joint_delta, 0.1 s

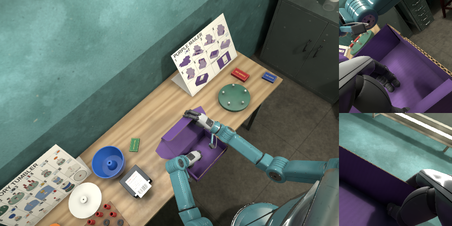R joints 41 -15 3 64 -53 21 46, 731 -51 984, 91 34 -25, 26 3 96, 0, tips 19 49 119, 21 60 125, 4 59 124. L joints 66 13 -49 56 78 -76 -62, 575 61 817, -1 0 -100, -3 100 0, 43, tips 16 -18 124, 20 -76 125, 3 -77 125. Torso joints 263. Base. Camera 327 288 2067, 39 -24 -89, -69 -71 -11

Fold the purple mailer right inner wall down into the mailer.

R510509488480537481478500t499500500i499495498m500497499 L494497496485497502489501t499501501i501499501m500500501 T498 B500500500
